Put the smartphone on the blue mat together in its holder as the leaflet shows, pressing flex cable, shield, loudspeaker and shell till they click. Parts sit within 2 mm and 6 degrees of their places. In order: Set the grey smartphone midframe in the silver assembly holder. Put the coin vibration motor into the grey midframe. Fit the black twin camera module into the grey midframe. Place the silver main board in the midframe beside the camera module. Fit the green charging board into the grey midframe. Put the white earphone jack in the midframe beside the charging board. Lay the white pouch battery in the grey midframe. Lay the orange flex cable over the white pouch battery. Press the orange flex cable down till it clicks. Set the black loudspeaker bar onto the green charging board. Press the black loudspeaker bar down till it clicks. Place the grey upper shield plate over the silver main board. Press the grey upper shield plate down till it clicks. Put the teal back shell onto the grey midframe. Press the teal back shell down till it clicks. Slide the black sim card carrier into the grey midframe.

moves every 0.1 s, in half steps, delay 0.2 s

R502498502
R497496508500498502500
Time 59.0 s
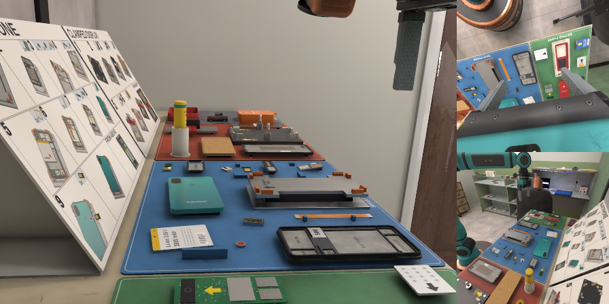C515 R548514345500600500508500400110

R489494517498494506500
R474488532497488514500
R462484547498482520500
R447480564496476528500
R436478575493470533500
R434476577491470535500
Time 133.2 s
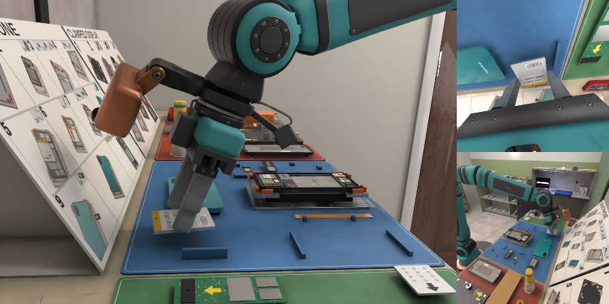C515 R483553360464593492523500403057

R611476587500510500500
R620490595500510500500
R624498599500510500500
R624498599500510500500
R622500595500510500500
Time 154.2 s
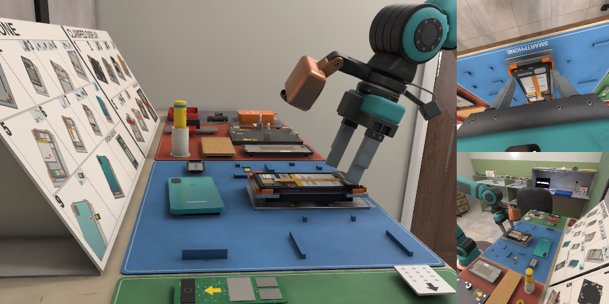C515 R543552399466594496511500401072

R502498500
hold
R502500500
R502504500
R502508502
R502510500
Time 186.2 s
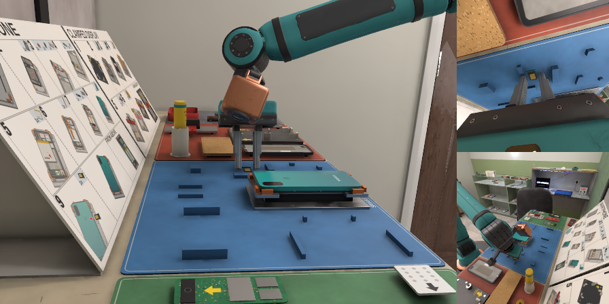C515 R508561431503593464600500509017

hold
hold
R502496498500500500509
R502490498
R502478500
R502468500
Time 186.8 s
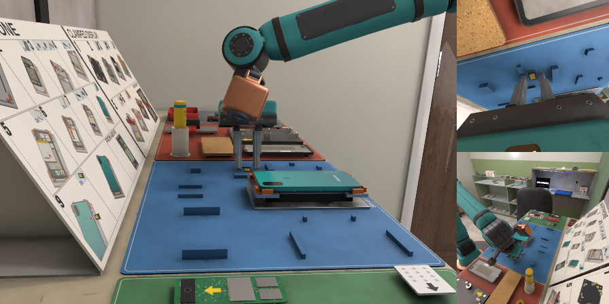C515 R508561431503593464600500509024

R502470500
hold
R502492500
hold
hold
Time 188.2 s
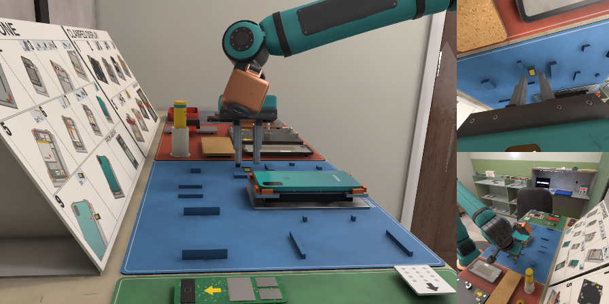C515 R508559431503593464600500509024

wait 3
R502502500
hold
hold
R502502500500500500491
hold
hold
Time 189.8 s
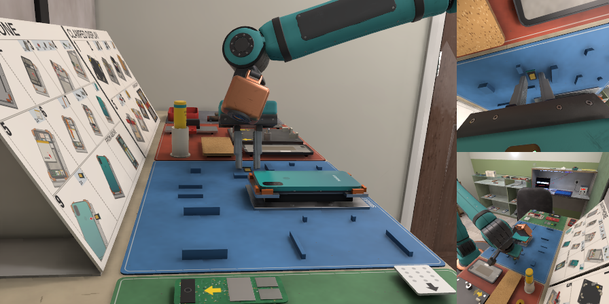C515 R508561431503593464600500509024

R504470500
R504480500
R502490500
hold
hold
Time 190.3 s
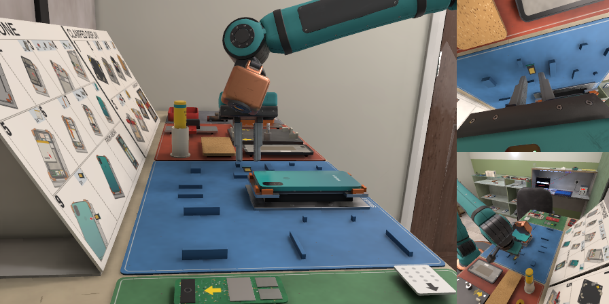C515 R508557431503593464600500509024

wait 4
R502508498
R502516498
R502522498
R502520500
R502514500
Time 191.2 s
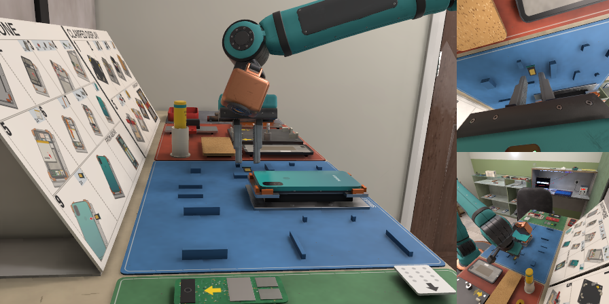C515 R508559431503593464600500509024

R502508500
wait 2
R502498500
R502494500
R502480500
R502468500
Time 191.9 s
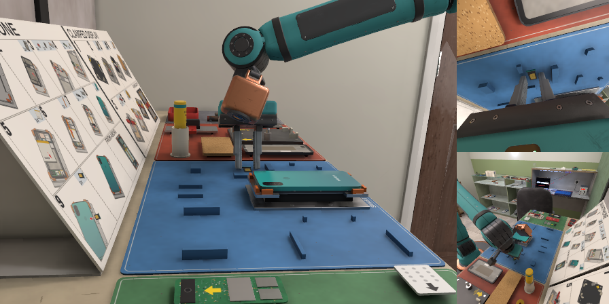C515 R508561431503593464600500509024

R502470500
R502480498
hold
hold
hold
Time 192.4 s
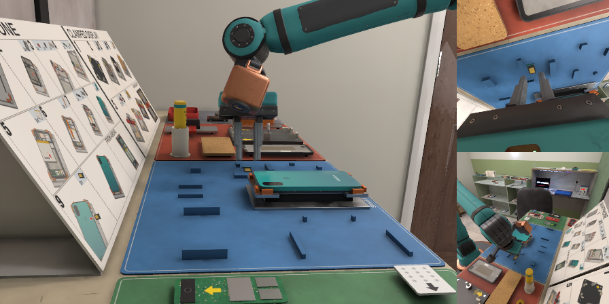C515 R508557431503593464600500509024

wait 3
R502506500
R502516502
R502522502
R502520500
R502512498
R502506498
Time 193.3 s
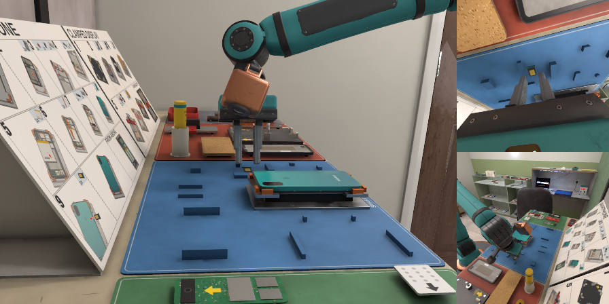C515 R508559431503593464600500509024

R502502500
hold
hold
hold
R502498500500500500488
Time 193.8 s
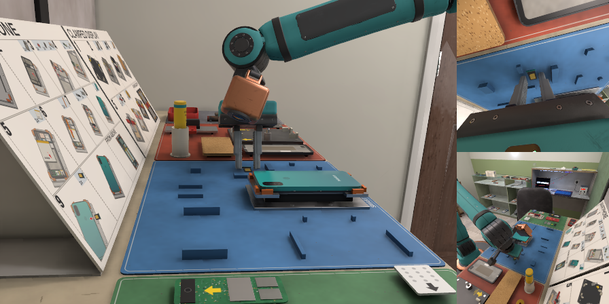C515 R508561431503593464600500509024

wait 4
R502498500500500500497
hold
hold
R502482498
R502464498500502500500
R504442494500514500500
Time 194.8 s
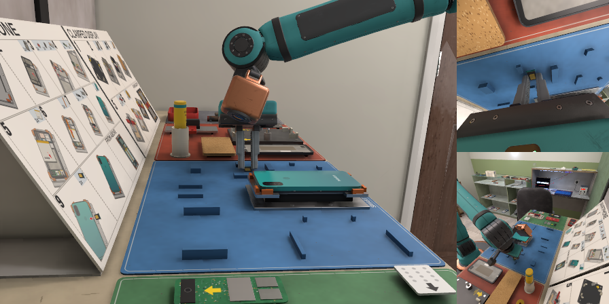C515 R508561431503593464600500509014

R507434489500530500500
R513446481500554500500
R518466474500574502500
R520486470500588502500
R522494468500594502500
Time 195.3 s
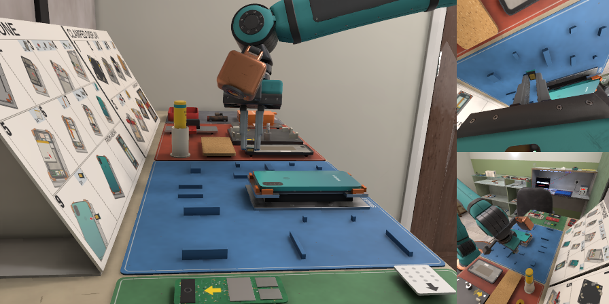C515 R509550429496593464599499487014

R520498468500596500500
R520498468500596502500
R520498468500594502500
R520498470500592502500
R518506471500588502500
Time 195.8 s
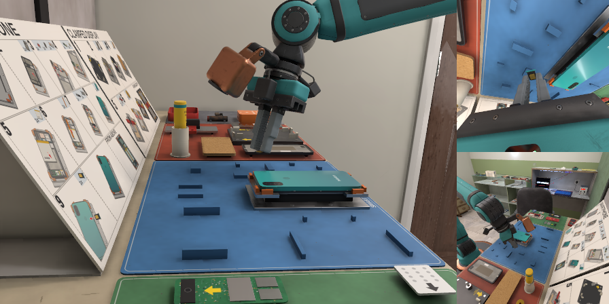C515 R513550422473593476566500425014

R516516473500582502500
R513536481500558500500
R509550489500534500500
R506550498
R504538500
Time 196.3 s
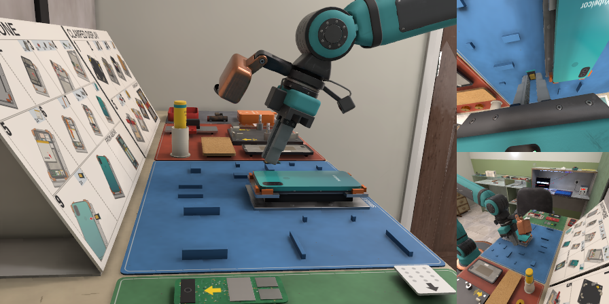C515 R516554417464593496513500401014

R502522500
R502512500
hold
hold
hold
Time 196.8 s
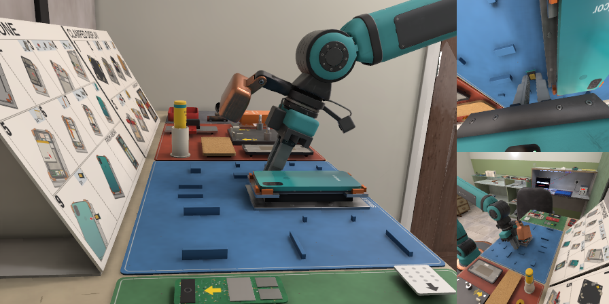C515 R516561416464593497509500400014

R502498500500500500509
hold
hold
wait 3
R504484502500500496500
R510474501501500486500
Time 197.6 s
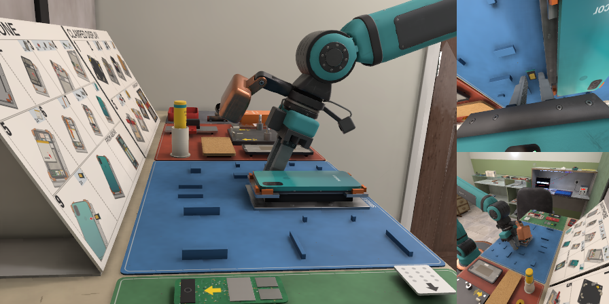C515 R516561416464593497509500400023

R522474502503500466500
R534486503506500447500
R534494503506500447500
R528496502505500457500
R518498501502500476500
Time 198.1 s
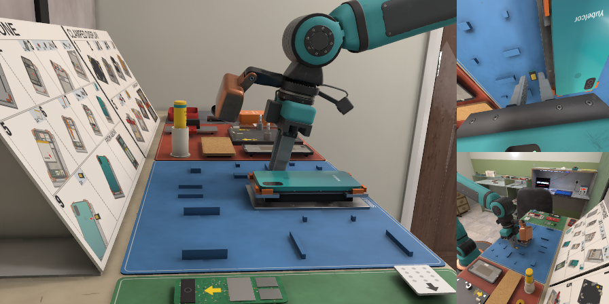C515 R520558417485599499510500400023

R510502501501500488500
hold
hold
hold
hold
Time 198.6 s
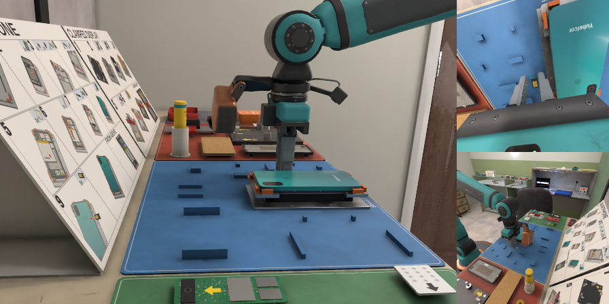C515 R523558417500600500510500400023

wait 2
R502512500
R502522500
R502524500
R504514500
hold
R502500500
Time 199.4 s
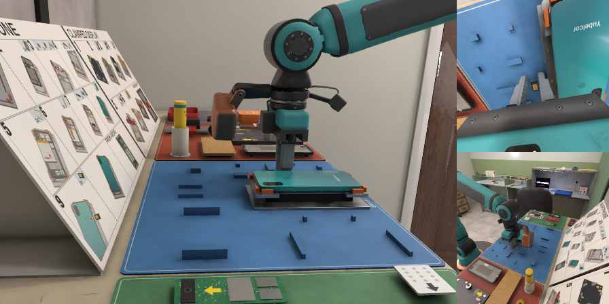C515 R523562417500600500510500400023

hold
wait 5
R500498502500500500492
hold
hold
R502498500500500500497
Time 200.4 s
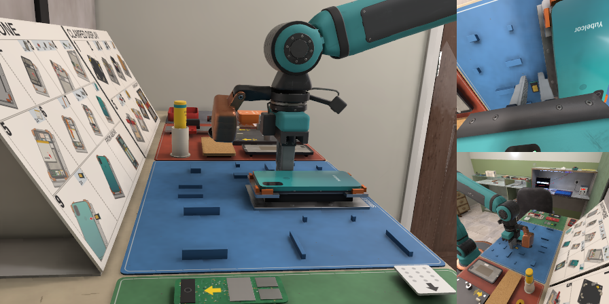C515 R523562417500600500510500400017

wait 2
R502482500
R502462500
R502438500500490500500
R500426500500476500500
R498438500500450500500
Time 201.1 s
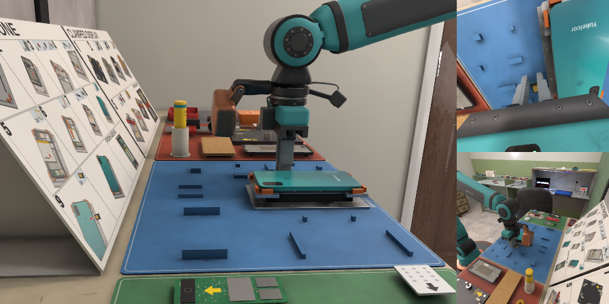C515 R523559417500600500510500400017

R496462500500428500500
R496484500500412500500
R494492500500406500500
R494496500500404500500
R494498500498404500500
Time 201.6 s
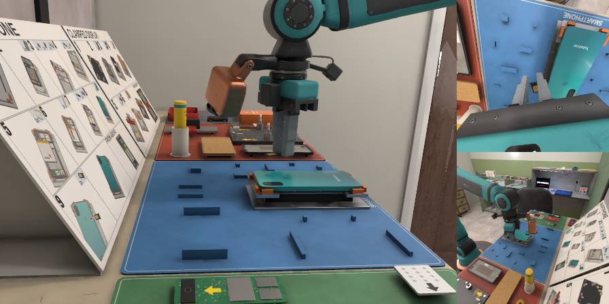C515 R522549417500600500560500420017

R494498498498404500500
R494498500498406500500
R494500498500412500500
R496504500500422500500
R498514500500444500500
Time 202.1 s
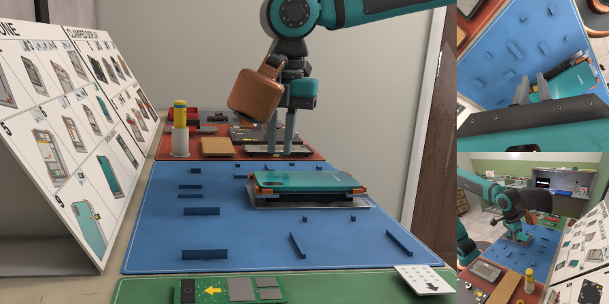C515 R520549417500600500598500480017

R500524500500466500500
R500528500500484500500
R502526500
R502518500
R502510500
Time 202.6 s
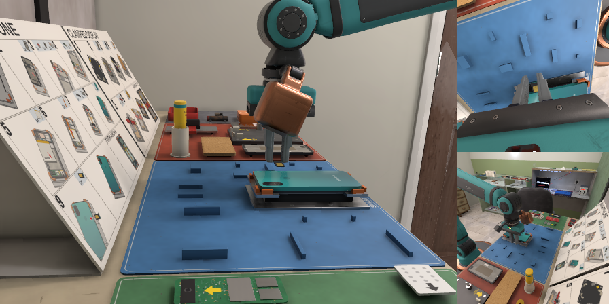C515 R520553417500600500600500508017

hold
R502500500
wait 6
R502498498500498500500
R502498494
R503498492
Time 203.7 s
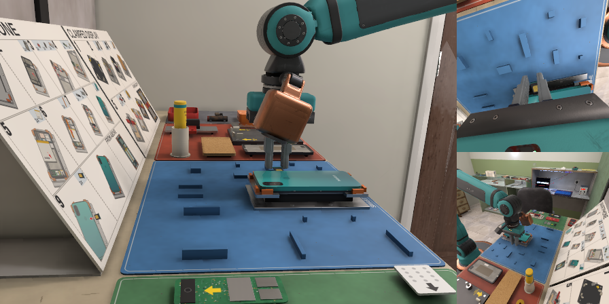C515 R520555417500600500600500508017

R503498492
R504498494
R502498496
R502498496
hold
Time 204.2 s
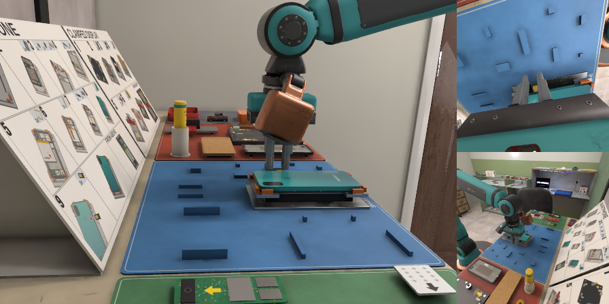C515 R520555415500600500600500509017

R502498498
hold
hold
R504498494
R503498486
R505498482
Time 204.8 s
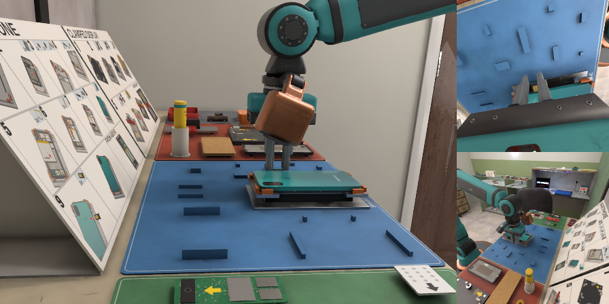C515 R520556415500600500600500509017

R502498480
R503498482
R503498484
R503498490
R504496494500500500506
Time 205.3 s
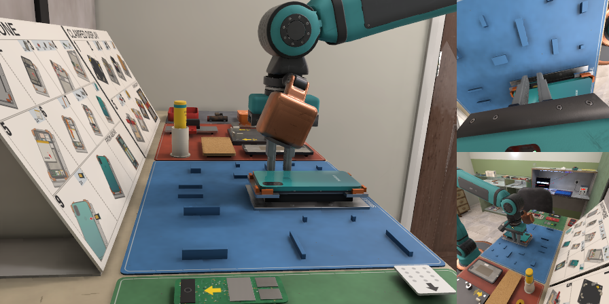C515 R520556411500600500600500509017

hold
R502498500
hold
R502498502
R500498506
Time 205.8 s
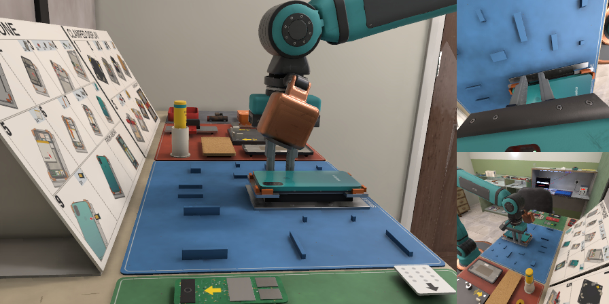C515 R520555409500600500600500509023

R501498510
R501498510
R502500506
hold
R502498500500500500483
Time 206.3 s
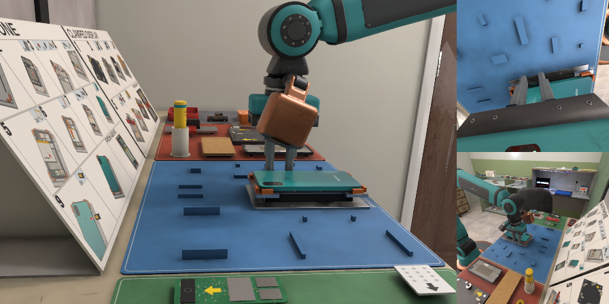C515 R520556411500600500600500509023

hold
hold
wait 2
R502498496
R503498490
R503498488
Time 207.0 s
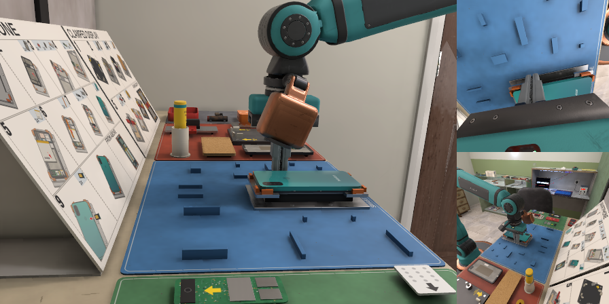C515 R520556411500600500600500509003

R503498490
hold
R502498498
hold
hold
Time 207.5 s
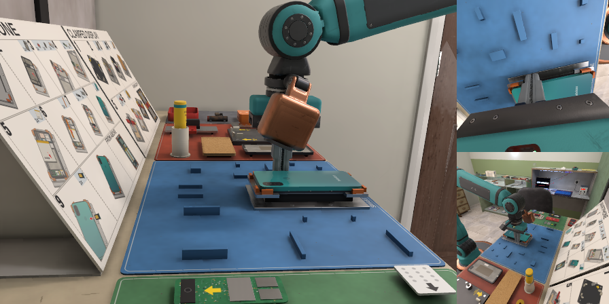C515 R520556409500600500600500509003

R501488512
R500472522500500500540
R500438522500500500540
R501408512500500500540
R500388504500500500540
R502388502500500500540
R502408500500500500540
